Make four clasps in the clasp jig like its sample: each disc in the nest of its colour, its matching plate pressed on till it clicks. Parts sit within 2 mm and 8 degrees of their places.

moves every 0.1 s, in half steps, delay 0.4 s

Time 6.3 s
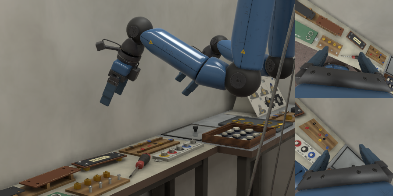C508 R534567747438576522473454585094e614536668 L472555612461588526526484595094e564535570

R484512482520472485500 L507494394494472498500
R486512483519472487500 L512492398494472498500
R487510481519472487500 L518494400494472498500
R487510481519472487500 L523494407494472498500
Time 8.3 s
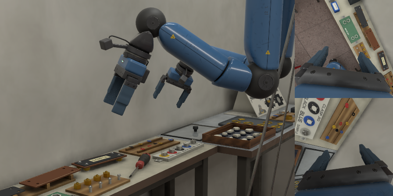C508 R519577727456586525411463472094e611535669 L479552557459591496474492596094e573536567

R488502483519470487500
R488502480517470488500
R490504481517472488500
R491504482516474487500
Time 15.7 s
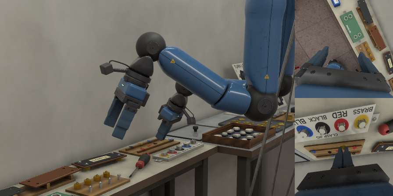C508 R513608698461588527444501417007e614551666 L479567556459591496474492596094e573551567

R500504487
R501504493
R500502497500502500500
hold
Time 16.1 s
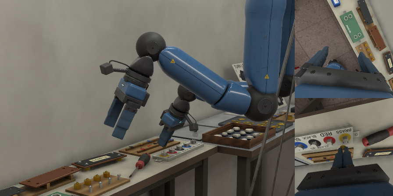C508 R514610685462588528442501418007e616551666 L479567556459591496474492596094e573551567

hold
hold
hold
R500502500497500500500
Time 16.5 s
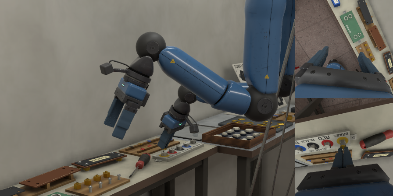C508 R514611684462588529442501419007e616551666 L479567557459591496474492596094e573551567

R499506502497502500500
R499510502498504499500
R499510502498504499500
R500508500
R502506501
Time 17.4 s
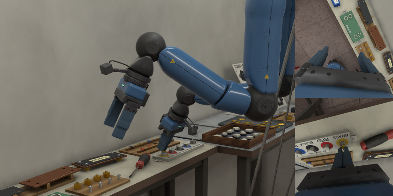C508 R513613684463589528440500420007e614551666 L478567557459591496474492596094e573551567

hold
hold
hold
hold
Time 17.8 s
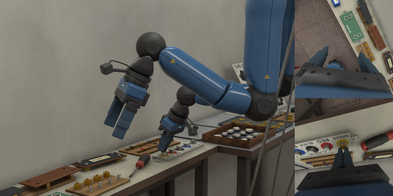C508 R513614684463589528440500420007e614551666 L479567556459591496474492596094e573551567

hold
R500492500
R499486502
R491482508500504500500
R483482517500508500500
R468484528502512501500
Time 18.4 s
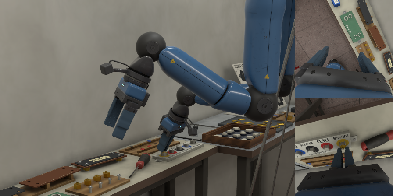C508 R513613684463589528440500420012e615551666 L479567557459591496474492596094e573551567

R457488539502514501500
R450494547502516501500 L500500500
R448500550502518501500
R453506544502516501500
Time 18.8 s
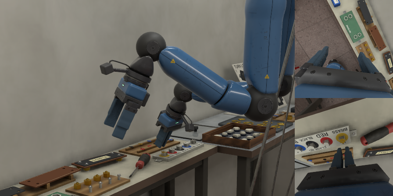C508 R508609689464588531434500425012e610551666 L479567556459591496474492596094e573551567

R462510536502512501500
R474512525502508501500
R486512514500506500500
R494508508
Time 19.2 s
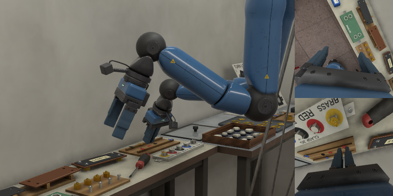C508 R499609698467588535426500432012e597549668 L479567557459591496474492596094e573551567

R497504503
hold
hold
hold
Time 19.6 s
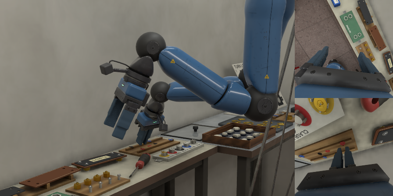C508 R495612702469588537423500436012e591547669 L479567556459591496474492596094e573551567

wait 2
R500504500
R500508500502500501500
R502510501
R502512501
R500512500
R500508500
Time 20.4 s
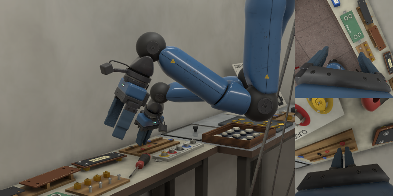C508 R494613702469588537423500436012e591547669 L479567556459591496474492596094e573551567

R500504500
hold
R500502500500500500496
hold
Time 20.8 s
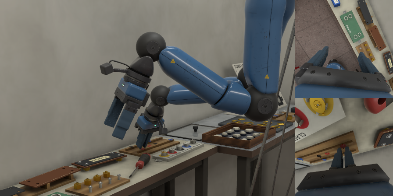C508 R495616702469587538423500436012e590547669 L479567556459591496474492596094e573551567

hold
hold
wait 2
R500500500
R500492500
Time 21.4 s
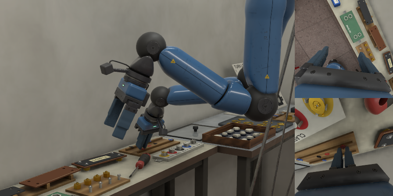C508 R494616702468587538423500436007e590547669 L479567556459591496474492596094e573551567

R504482498
R514474496500496500500
R532474490500490500500
R551476485500484500500
R564482483500482500500
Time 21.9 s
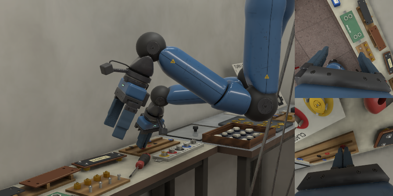C508 R495614702468587538423500436007e591547669 L479567557459591496474492596094e573551567

R574490481500482500500
R572498479500482500500
R562506482500484500500
R547510487500488500500
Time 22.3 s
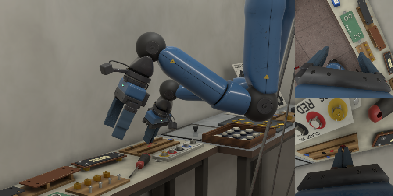C508 R505609699465587534431500428007e604550667 L479567556459591496474492596094e573551567

R530510492500492500500
R518506494
R510504498
R503502500
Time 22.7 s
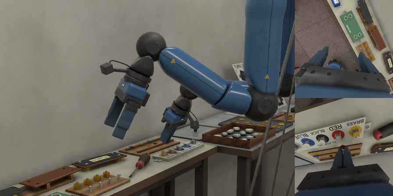C508 R518609696461587529440500420007e620551665 L479567556459591496474492596094e573551567

hold
hold
hold
hold
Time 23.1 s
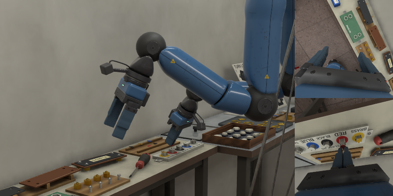C508 R521610695460587529441500419007e623550665 L479567556459591496474492596094e573551567

hold
R500504500
R500508500500498500500
R500510500
R500510500
R500510500
R500508500
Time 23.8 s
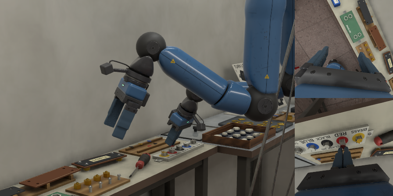C508 R521611695460587528441500419007e623550665 L479567556459591496474492596094e573551567

hold
R500500500498500499505
hold
R500500500
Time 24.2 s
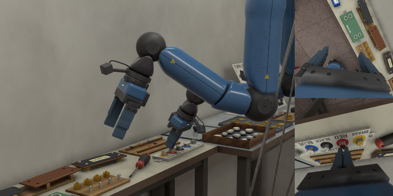C508 R521614695460587528442500419007e622550665 L479567556459591496474492596094e573551567

hold
hold
hold
hold
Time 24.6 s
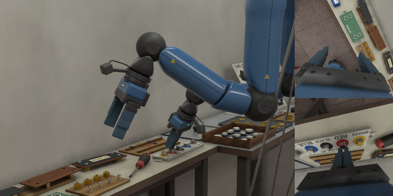C508 R521614695461588528442499419007e622550665 L479567556459591496474492596094e573551567

hold
R500492500
R500486503
R497482513502502501500
R490480528505506504500
R483480546505510507500
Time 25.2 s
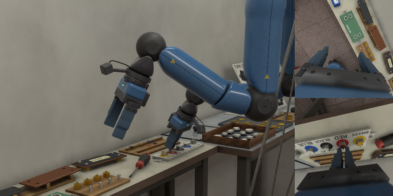C508 R521613695461588528442500419012e622550665 L479567556459591496474492596094e573551567

R476484560505510507500
R471490572508512506500
R469494578509514508500
R470502579508514509500
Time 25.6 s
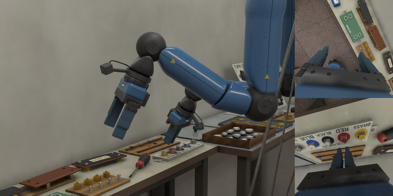C508 R518609702459585532438500422012e620551665 L479567556459591496474492596094e573551567

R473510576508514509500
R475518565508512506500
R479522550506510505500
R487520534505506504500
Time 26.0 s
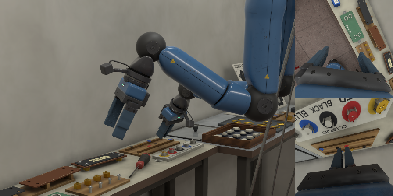C508 R511608720458581541430500428012e612551667 L479567556459591496474492596094e573551567

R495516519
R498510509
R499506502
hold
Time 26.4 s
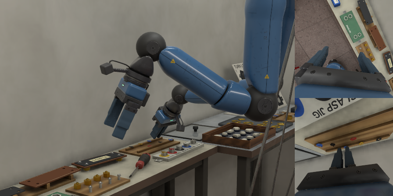C508 R508613729458578547426500433012e604550671 L479567557459591496474492596094e573551567

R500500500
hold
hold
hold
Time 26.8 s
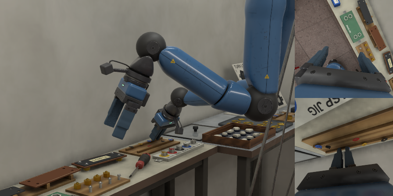C508 R507614730458578547426500433012e603550671 L479567556459591496474492596094e573551567

R500492500
R502484501
R509476511
R519476521
R530490536
R535508545
R527518536
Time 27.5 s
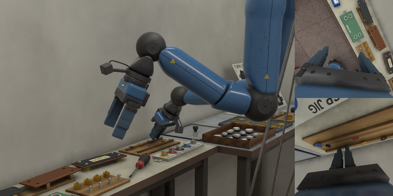C508 R507612731458578547426500433012e604550671 L479567556459591496474492596094e573551567

R517520520500502500500
R506514508
R502508501
R500502500
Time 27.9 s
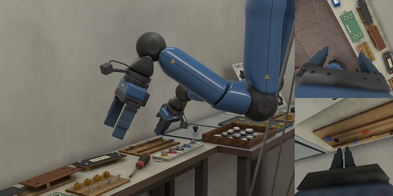C508 R514611738458578547426500433012e606550671 L479567556459591496474492596094e573551567

hold
hold
hold
hold
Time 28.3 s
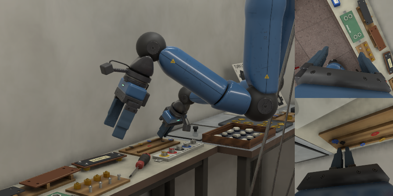C508 R515614740458578547425500433012e606550671 L479567556459591496474492596094e573551567

R500504500
R500508500
R500512500
R500512500
R500510500
R502508501
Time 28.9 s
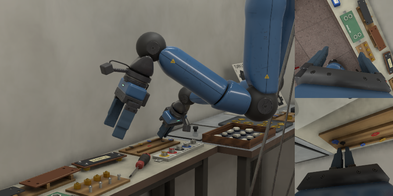C508 R515615740458578547425500433012e606550672 L479567556459591496474492596094e573551567

R502506501
R501504498
hold
hold
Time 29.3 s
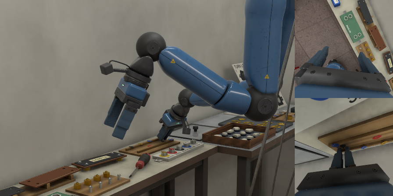C508 R515617740458578547425500433012e605550672 L479567557459591496474492596094e573551567

R500504500500500500496
hold
hold
hold
hold
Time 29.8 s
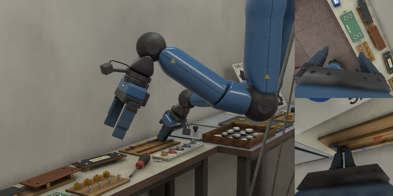C508 R515617740458577547425500433012e605550672 L479567556459591496474492596094e573551567

R503504500498500499497
hold
R501496498500500500500
R501488498
R504476493500498500500
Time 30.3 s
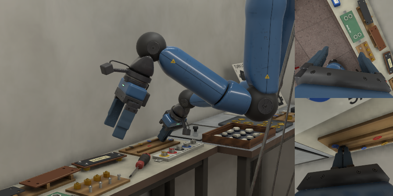C508 R515617740458577547425500433006e605550672 L479567556459591496474492596094e573551567

R508470481500494500500
R514466462500490500500
R521468447500488500500
R525474432500488500500
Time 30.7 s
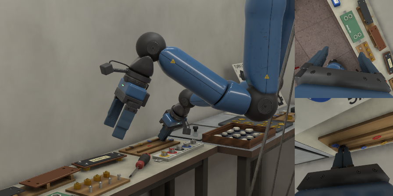C508 R515616740458577547426500433006e607550671 L479567557459591496474492596094e573551567

R529484425500488500500
R531494422500486500500
R530502423500486500500
R526506431500488500500
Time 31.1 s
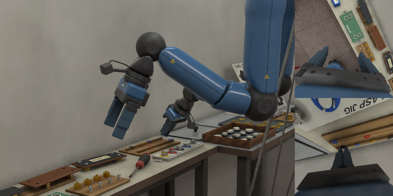C508 R519609731454577544431500428006e616551665 L479567557459591496474492596094e573551567

R522510443499490502500
R515512460499494502500
R511510475500496500500
R503506487
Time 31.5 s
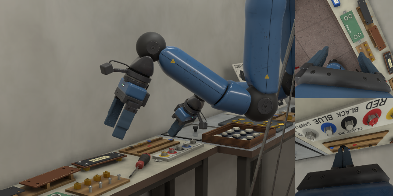C508 R526608714451578539438501421006e629549660 L479567556459591496474492596094e573551567

R502504494
R501502498
hold
hold
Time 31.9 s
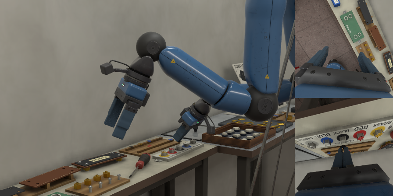C508 R529610705449577537442500419006e634549660 L479567556459591496474492596094e573551567

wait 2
R500502500498500499500
R500506500
R500510500498502499500
R498510499498502499500
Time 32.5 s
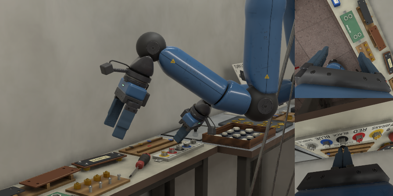C508 R529610705449577537442500419006e634549660 L479567556459591496474492596094e573551567

R498508499
R500506500
R500504500
R500502500500500500506
